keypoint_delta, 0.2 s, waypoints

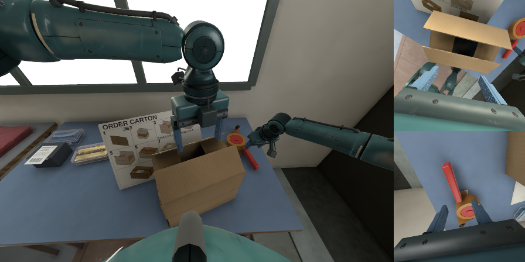R 269 500 464, -9 93 35, -98 -3 -18, 55. L 7 253 255, 0 100 -1, 92 0 38, 95. Base. Head -2 41. Camera 618, 0 66 75, 100 0 0

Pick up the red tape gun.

R503510499502498504503502501 L500498500 B500500500
